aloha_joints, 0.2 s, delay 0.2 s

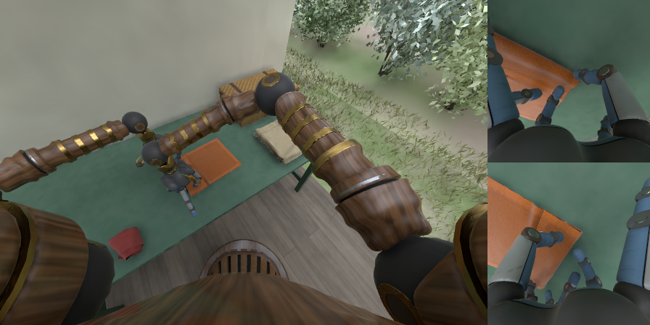R joints -16 91 -113 92 89 -73 -4, 438 266 843, 4 -10 -99, -38 92 -11, 34, tips 0 -27 179, 143 0 160, 0 27 179, -146 0 157. L joints 75 78 -104 113 76 -76 -27, 584 389 843, 5 -10 -99, -39 92 -11, 34, tips 0 27 178, 146 0 157, 0 -27 179, -143 0 160. Torso joints 321. Base. Head 0 56. Camera 107 5 1553, 55 0 -83, 1 -100 0
[1.305, 1.365, -1.818, 1.975, 1.323, -1.329, -0.464, 0.18, 0.000, 0.027, 0.178, 0.146, 0.000, 0.157, 0.000, -0.027, 0.179, -0.143, 0.000, 0.160, -0.277, 1.587, -1.976, 1.611, 1.560, -1.273, -0.076, 0.17, 0.000, -0.027, 0.179, 0.143, 0.000, 0.160, 0.000, 0.027, 0.179, -0.146, 0.000, 0.157, 0.321, 0.000, 0.000, 0.000, 0.005, 0.979]

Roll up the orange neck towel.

[1.304, 1.337, -1.846, 1.954, 1.288, -1.310, -0.472, 0.18, 0.000, 0.027, 0.178, 0.146, 0.000, 0.157, 0.000, -0.027, 0.179, -0.147, 0.000, 0.156, -0.289, 1.562, -2.002, 1.592, 1.533, -1.251, -0.070, 0.17, 0.000, -0.027, 0.179, 0.147, 0.000, 0.156, 0.000, 0.027, 0.179, -0.146, 0.000, 0.158, 0.321, 0.000, 0.000, 0.000, 0.005, 0.979]
